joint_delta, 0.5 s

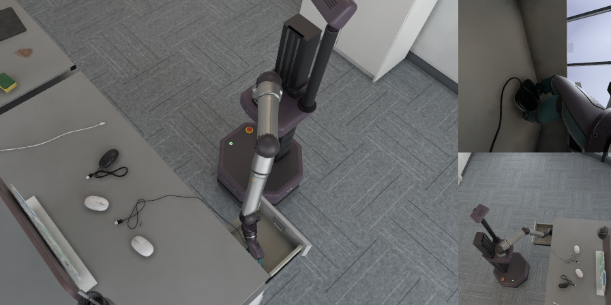R joints -44 85 -8 62 -47 -26 -13, 575 473 539, 61 11 -79, -17 99 0, 51, tips 21 20 127, 23 88 127, 3 85 129, -12 100 122, -28 99 105. Torso joints 561. Camera 1077 769 2449, -37 -36 -86, -74 67 4

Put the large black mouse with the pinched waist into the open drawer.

R500500500500500499500518t499483499i500509500m500511499r500506500l500503498
